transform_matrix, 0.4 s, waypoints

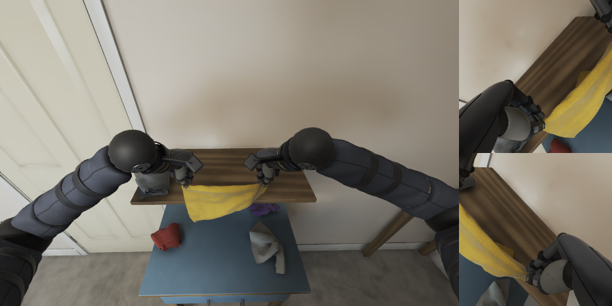R 490 -97 1263, 4 2 -100, 96 27 5, 0, tips 14 37 125, 21 49 125, 4 48 126, -12 47 122, -28 49 109. L 485 120 1264, 5 -1 -100, -97 25 -5, 0, tips 15 -37 125, 21 -51 126, 4 -51 126, -12 -47 122, -28 -49 109. Base. Head 0 38. Camera 137 0 1638, 79 0 -62, 0 -100 0
right matrix: -0.266 0.963 0.042 0.490 0.964 0.266 0.018 -0.097 0.006 0.045 -0.999 1.263; gripper: 0.000; thumb: 0.014 0.037 0.125; index: 0.021 0.049 0.125; middle: 0.004 0.048 0.126; ring: -0.012 0.047 0.122; little: -0.028 0.049 0.109
left matrix: -0.252 -0.966 0.051 0.485 -0.968 0.252 -0.009 0.120 -0.004 -0.051 -0.999 1.264; gripper: 0.000; thumb: 0.015 -0.037 0.125; index: 0.021 -0.051 0.126; middle: 0.004 -0.051 0.126; ring: -0.012 -0.047 0.122; little: -0.028 -0.049 0.109
base: 0.000 0.000 0.000
head: -0.002 0.664

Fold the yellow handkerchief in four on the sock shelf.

right matrix: -0.267 0.963 0.042 0.489 0.964 0.266 0.018 -0.097 0.007 0.045 -0.999 1.264; thumb: 0.017 0.052 0.120; index: 0.020 0.041 0.122; middle: 0.005 0.044 0.124
left matrix: -0.253 -0.966 0.051 0.485 -0.967 0.253 -0.009 0.120 -0.004 -0.051 -0.999 1.264; thumb: 0.016 -0.052 0.120; index: 0.020 -0.042 0.122; middle: 0.004 -0.047 0.124; ring: -0.012 -0.046 0.122
head: 0.000 0.663
